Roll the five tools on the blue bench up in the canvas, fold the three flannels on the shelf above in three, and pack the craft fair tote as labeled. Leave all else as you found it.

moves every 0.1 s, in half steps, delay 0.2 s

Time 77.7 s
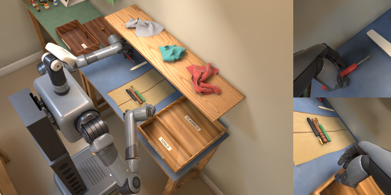C555 R515832444500600500540500592023t517527624i525567625m506567625r486567621e495796333 L482852588500600500425500433026t517475623i525433625m506431624r486432621e395804515

Lt500497500i500503500m500504500r501506500
Lt500497500i500504500m500504500r501506500
Lt500496500i500505500m500505500r501506500
Lt500496500m500505500r501506500
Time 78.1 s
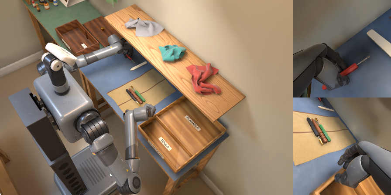C555 R515832444500600500540500592023t517527624i525567625m506567625r486567621e495796333 L482852588500600500425500433017t517471623i525439625m506436624r486439621e395804515

Lt500501500i500499500m500505500r500501499
Lm500505500r500500499
Lm500502500
Lt501492498i500504499m500500499r500501500
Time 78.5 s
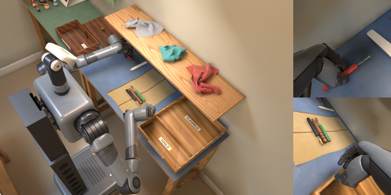C555 R515832443500600500540500592023t517527624i525567625m506567625r486567621e495796333 L482851588500600500425500433013t517471624i525441625m506442625r487443621e395804515

Lt501486497i499508498m500501499
Lt501484496i499509497m500503498
Lr500502499
Lm500504498r500503499
